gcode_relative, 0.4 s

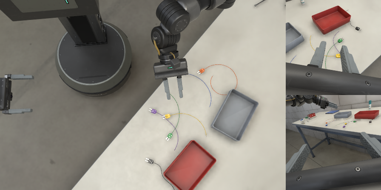R 449 -85 1004, 5 100 -7, 100 -5 0, 110. L 502 432 1011, 85 11 -52, 2 -98 -17, 32. Camera 665 311 1855, -20 1 -98, 9 100 -1

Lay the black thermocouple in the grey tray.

T1 G91 G1 X-0.1 Y-0.6 Z0.0
T2 G91 G1 X25.0 Y-14.2 Z-9.5 A-1.3 B0.0 C6.1 S32.7
